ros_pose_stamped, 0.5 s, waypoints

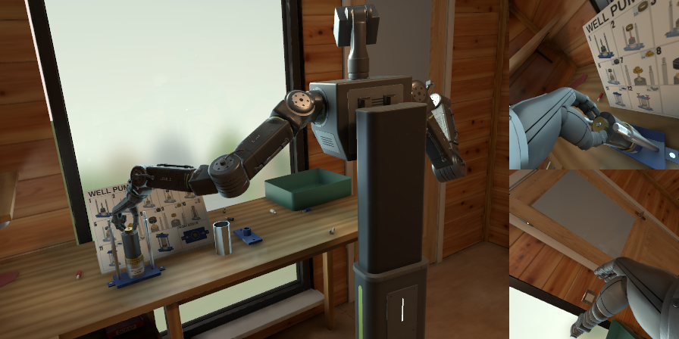R 399 -432 472, 75 65 12, 66 -74 -16, 81, tips 13 -10 103, 18 89 104, 3 90 105, -11 90 102, -24 88 86. L 243 747 181, 0 0 -100, -53 -85 0, 26, tips 13 -21 104, 20 -59 105, 5 -59 104, -8 -34 55, -18 -33 49. Base. Camera -1014 732 656, 91 -31 -26, -34 -94 -8
right_pose: {position: {x: 0.3990, y: -0.4321, z: 0.4718}, orientation: {x: -0.637, y: -0.181, z: -0.680, w: 0.315}}
right_gripper: {position: 0.0806}
right_thumb: {thumb_x: 0.0125, thumb_y: -0.0104, thumb_z: 0.1033}
right_index: {index_x: 0.0178, index_y: 0.0890, index_z: 0.1043}
right_middle: {middle_x: 0.0033, middle_y: 0.0896, middle_z: 0.1053}
right_ring: {ring_x: -0.0106, ring_y: 0.0899, ring_z: 0.1022}
right_little: {little_x: -0.0236, little_y: 0.0878, little_z: 0.0858}
left_pose: {position: {x: 0.2429, y: 0.7466, z: 0.1808}, orientation: {x: 0.961, y: -0.276, z: 0.001, w: 0.001}}
left_gripper: {position: 0.0261}
left_thumb: {thumb_x: 0.0132, thumb_y: -0.0207, thumb_z: 0.1036}
left_index: {index_x: 0.0197, index_y: -0.0595, index_z: 0.1045}
left_middle: {middle_x: 0.0053, middle_y: -0.0593, middle_z: 0.1043}
left_ring: {ring_x: -0.0084, ring_y: -0.0336, ring_z: 0.0547}
left_little: {little_x: -0.0180, little_y: -0.0328, little_z: 0.0494}
base: {forward: 0.0000, left: 0.0000, turn_left: 0.000}

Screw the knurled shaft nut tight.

right_pose: {position: {x: 0.3993, y: -0.4321, z: 0.4718}, orientation: {x: -0.637, y: -0.181, z: -0.680, w: 0.315}}
left_pose: {position: {x: 0.2431, y: 0.7472, z: 0.1790}, orientation: {x: 0.962, y: -0.272, z: 0.003, w: 0.002}}
left_gripper: {position: 0.0345}
left_thumb: {thumb_x: 0.0126, thumb_y: -0.0165, thumb_z: 0.1044}
left_index: {index_x: 0.0196, index_y: -0.0627, index_z: 0.1050}
left_middle: {middle_x: 0.0054, middle_y: -0.0633, middle_z: 0.1054}
left_ring: {ring_x: -0.0087, ring_y: -0.0337, ring_z: 0.0561}
left_little: {little_x: -0.0177, little_y: -0.0328, little_z: 0.0496}
base: {forward: 0.0000, left: 0.0000, turn_left: -0.001}
